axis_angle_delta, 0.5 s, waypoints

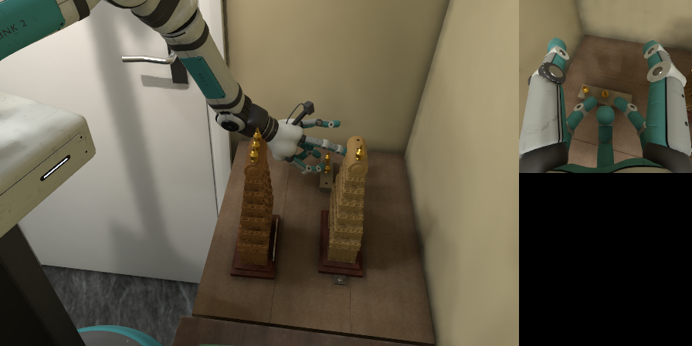R 419 630 66, 70 40 -59, -12 -75 -65, 75, tips 0 -93 146, 86 -28 147, 14 18 146, 12 -17 93, -21 -7 147. Base. Camera 623 -163 753, -31 67 -67, 91 42 0

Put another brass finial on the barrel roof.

position: 1.9 1.1 -2.9; rotation: 0.86 -0.13 0.50 0.2; gripper: 7.5; thumb: 0.0 0.1 0.0; index: -0.1 0.0 0.0; middle: 0.0 0.0 0.0; ring: 0.0 0.0 0.0; little: -0.1 0.0 0.0
base: 0.0 0.0 0.0
